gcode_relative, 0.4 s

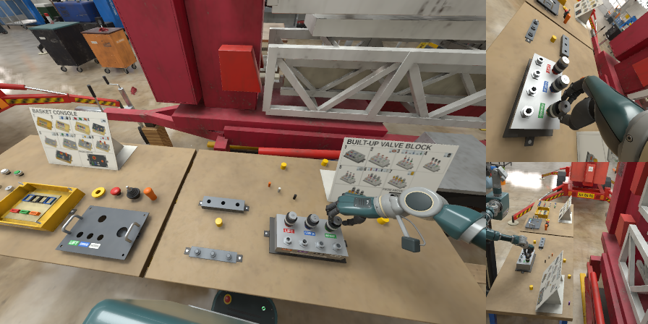R 399 -265 150, 1 0 -100, 28 96 1, 24, tips 14 26 124, 24 65 126, 5 65 126, -9 39 59, -22 39 53. Base. Camera 129 9 697, 64 13 -76, 19 -98 0

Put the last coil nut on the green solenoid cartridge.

G91 G1 X0.4 Y0.8 Z0.3 A-0.3 B0.0 C45.1 S29.6
M100 (thumb) 1.0 0.5 0.0
M100 (index) 0.0 3.8 -0.1
M100 (middle) -0.1 6.4 0.0
M100 (ring) 0.0 0.0 2.1
M100 (little) -0.2 0.0 1.9
